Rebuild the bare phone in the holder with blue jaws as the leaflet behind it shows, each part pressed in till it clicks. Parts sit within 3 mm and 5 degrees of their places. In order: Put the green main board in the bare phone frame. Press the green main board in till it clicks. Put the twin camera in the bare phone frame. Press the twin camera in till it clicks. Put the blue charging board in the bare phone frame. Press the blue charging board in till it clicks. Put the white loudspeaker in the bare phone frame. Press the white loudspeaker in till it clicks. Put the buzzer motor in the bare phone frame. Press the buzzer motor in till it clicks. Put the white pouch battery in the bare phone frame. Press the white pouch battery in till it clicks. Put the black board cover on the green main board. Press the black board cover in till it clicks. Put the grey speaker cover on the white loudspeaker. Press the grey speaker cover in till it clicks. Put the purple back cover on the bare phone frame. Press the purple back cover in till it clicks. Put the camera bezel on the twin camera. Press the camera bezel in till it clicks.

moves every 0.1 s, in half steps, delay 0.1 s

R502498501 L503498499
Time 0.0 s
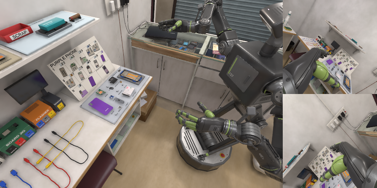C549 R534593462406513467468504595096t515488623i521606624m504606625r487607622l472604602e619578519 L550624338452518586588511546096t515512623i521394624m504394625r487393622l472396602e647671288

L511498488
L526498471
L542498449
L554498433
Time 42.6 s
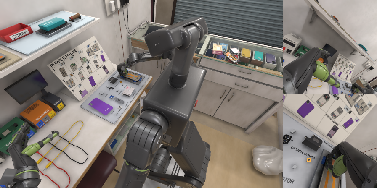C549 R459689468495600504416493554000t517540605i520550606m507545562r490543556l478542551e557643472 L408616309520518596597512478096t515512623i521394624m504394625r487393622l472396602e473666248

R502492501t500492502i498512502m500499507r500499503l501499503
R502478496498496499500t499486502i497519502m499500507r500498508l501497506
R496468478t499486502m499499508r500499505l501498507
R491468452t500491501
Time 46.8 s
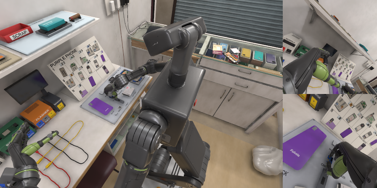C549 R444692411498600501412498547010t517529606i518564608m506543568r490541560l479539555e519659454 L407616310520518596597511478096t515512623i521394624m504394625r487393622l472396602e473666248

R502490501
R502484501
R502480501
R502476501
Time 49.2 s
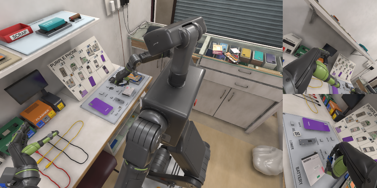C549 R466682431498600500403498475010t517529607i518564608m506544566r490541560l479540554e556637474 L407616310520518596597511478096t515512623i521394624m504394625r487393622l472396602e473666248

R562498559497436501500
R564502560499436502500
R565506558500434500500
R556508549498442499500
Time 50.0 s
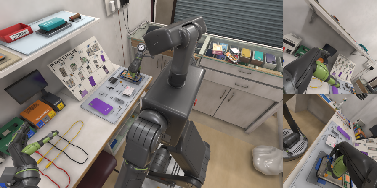C549 R488683453498600497450497413010t517529607i518564608m506544566r490541560l479540554e572629474 L407616310520518596597511478096t515512623i521394624m504394625r487393622l472396602e473666248

hold
hold
hold
R505510498501504498500
R509522496504508497500
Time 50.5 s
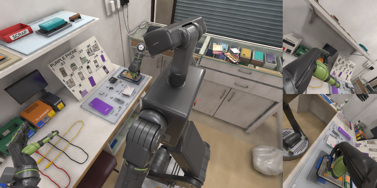C549 R488683453498600497451497413010t517529607i518564608m506544566r490541560l479540554e571629474 L407616310520518596597511478096t515512623i521394624m504394625r487393622l472396602e473666248

R509524496
R506518496500502500500
hold
hold
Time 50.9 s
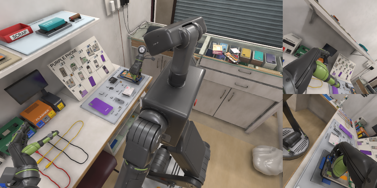C549 R490688453499600499448499414010t517529607i518564608m506544566r490541560l479540554e573629474 L407616310520518596597511478096t515512623i521394624m504394625r487393622l472396602e473666248

hold
Rt500501499i500498499
Rt500499500i500499500
Rt500498500i500502500
R500500500t500497500i500503500
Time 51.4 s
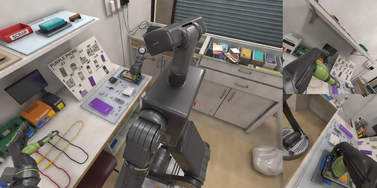C549 R490688453499600499448498415011t517528607i518564608m506544566r490541560l479540554e573629474 L407616310520518596597511478096t515512623i521394624m504394625r487393622l472396602e473666248

hold
Rt500499500i500502500m500499503r500500502l500500502
R503498499m500499504l500499502
Rt500501500l500500502
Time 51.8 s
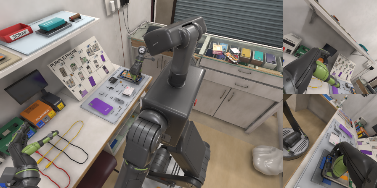C549 R489689453499600499448498415015t517526607i518567608m506544567r490541560l478540554e572629474 L407616310520518596597511478096t515512623i521394624m504394625r487393622l472396602e473666248

Rr500500502l500500501
R500494500m500500502l500500502
R500490500m500500503r500499503
R501486498m500500503r500500502l500500502
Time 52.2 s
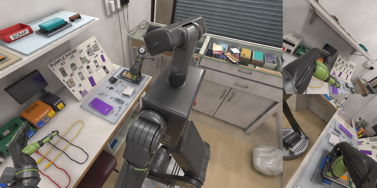C549 R490688453499600499448498415014t518526607i518567608m506543571r490541563l478540557e573629474 L407616310520518596597511478096t515512623i521394624m504394625r487393622l472396602e473666248

R503488499r500500502
Rm500500501l501500501
Rl501499501
R500498500m500500501
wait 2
R500500500500498500500t500505500i500495500
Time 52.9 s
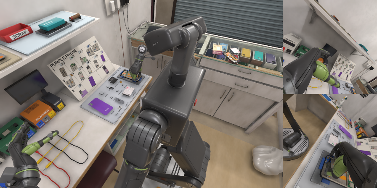C549 R490686453499600499448498415014t518527607i518567608m506543574r491541565l479539560e573629474 L407616310520518596597511478096t515512623i521394624m504394625r487393622l472396602e473666248

R499502502499496502500
R498504504499496502500i500494500
R498504504497496501500i501494500
R499502502497496501500t500501500i501494500
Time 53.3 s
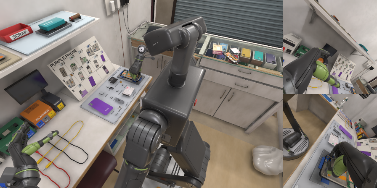C549 R489687453499600498450498414008t518531607i518563608m506543574r491541565l479539560e572629474 L407616310520518596597511478096t515512623i521394624m504394625r487393622l472396602e473666248

R499504502499496502500t500502500i501494500
R499508502t500503500i501494500
R500512500500502500500t500504499i501494499
R501514498500506500500t500504499
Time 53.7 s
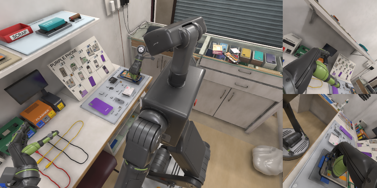C549 R489688453498600497452496412001t518533607i519555609m506543574r491541565l479539560e571630474 L407616310520518596597511478096t515512623i521394624m504394625r487393622l472396602e473666248

R503516499500508500500t500503500
R504520502501508498500t500503501
R504524502501506498500
R504526502501506498500t500503501
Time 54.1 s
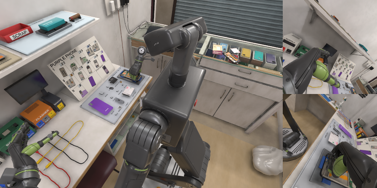C549 R488690453497600497448496415000t517538605i520551606m506543574r491541565l479539560e572630474 L407616310520518596597511478096t515512623i521394624m504394625r487393622l472396602e473666248

R504528502
hold
R504528505t500502502
hold
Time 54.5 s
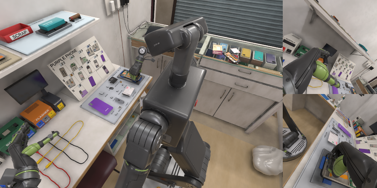C549 R488690453497600497446496416000t517539605i520551606m506543574r491541565l479539560e572630474 L408616309520518596597512478096t515512623i521394624m504394625r487393622l472396602e473666248

hold
R504518502501492498500t501492502i498511502
R504506502501484498500t500483502i497521502
R501490503499486497500t501482501i496524502
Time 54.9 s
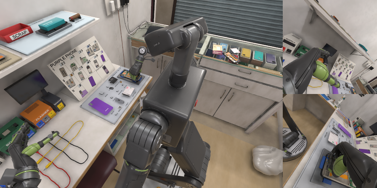C549 R488690453497600497447496415000t517540605i520552605m506543574r491541565l479539560e572630474 L408616309520518596597511478096t515512623i521394624m504394625r487393622l472396602e473666248

R499476497501496498500t500481502i496520501
R490468475500512500500t500493501i497515501
R484472456503528499500t500502500i500499500
R473480434503544499500t500506500i501492501
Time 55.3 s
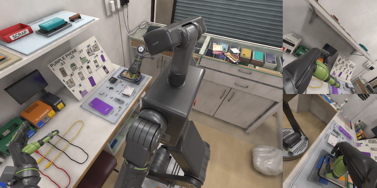C549 R488686452498600497449496414027t517519607i516577607m506543574r491541565l479539560e571630474 L407616310520518596597511478096t515512623i521394624m504394625r487393622l472396602e473666248

R467488420503554499500e499494502
R465492415502556501500i501495500e485500503
R466492417499554502500i500498500e472518502
R467496420499554502500e458540499
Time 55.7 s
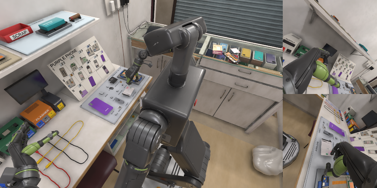C549 R481683436498600500422498437017t517525607i517570608m506543574r491541565l479539560e570629475 L407616310520518596597511478096t515512623i521394624m504394625r487393622l472396602e473666248

R468500423500554500500
R465502419500556500500
R462504413502560501500
R460508407502564501500
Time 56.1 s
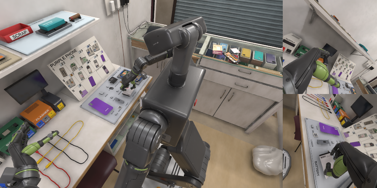C549 R474683418498600500404498472016t517525607i517569608m506543574r491541565l479539560e557640473 L407616310520518596597511478096t515512623i521394624m504394625r487393622l472396602e473666248

R460512407500564500500
R462512411500560500500
R472512427502548501500
R482512448503536499500
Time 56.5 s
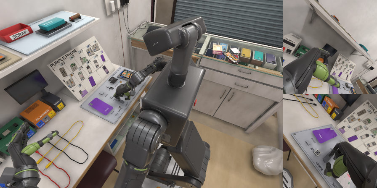C549 R466685401498600500401498512016t517525607i517569608m506543574r491541565l479539560e528661457 L407616310520518596597511478096t515512623i521394624m504394625r487393622l472396602e473666248

R492508476503520499500
R501502494500506500500
hold
hold
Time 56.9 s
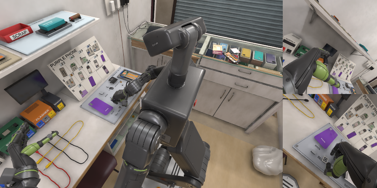C549 R462687391498600501406498533016t517525607i517569608m506543574r491541565l479539560e519667447 L407616310520518596597511478096t515512623i521394624m504394625r487393622l472396602e473666248

R498512495
R497526489502500501500
R497530492
R501526498e506504501
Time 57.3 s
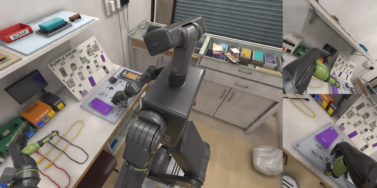C549 R462690390498600502406497533016t517525607i517569608m506543574r491541565l479539560e519668446 L407616310520518596597511478096t515512623i521394624m504394625r487393622l472396602e473666248

hold
R504504502
R502500501
hold
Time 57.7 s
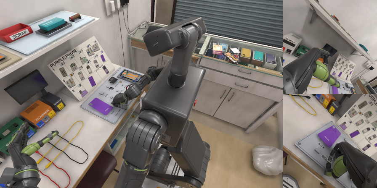C549 R462694390497600502406497533016t517525606i517569608m506543574r491541565l479539560e520668446 L407616310520518596597511478096t515512623i521394624m504394625r487393622l472396602e473666248

Rt500505500i501495500
Rt500510500
Ri500495500
R502498501t500505500i500495500
Rt500496499i500498499m500500499
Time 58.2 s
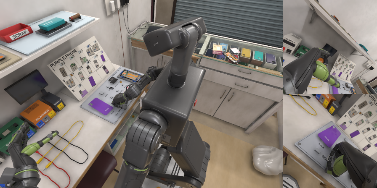C549 R462694390497600502406497533008t517531607i518565608m506543574r491541565l479539560e520668446 L407616310520518596597511478096t515512623i521394624m504394625r487393622l472396602e473666248

Rt501497498i501496498m500500497r499500498l500500498
Rm500500497r499500497
Rt500502499i500496499m500500497l501500497
Ri500498500m500500497r500500497
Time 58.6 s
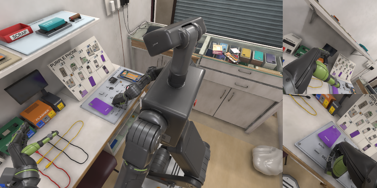C549 R461694390498600502406497533010t518528606i518562607m506543572r490541564l479539558e520668446 L407616310520518596597511478096t515512623i521394624m504394625r487393622l472396602e473666248

Rm500500497r500500497l501501497
Rt500502499i501497499m500500497
Rm500501498r500501498
Rl500501499
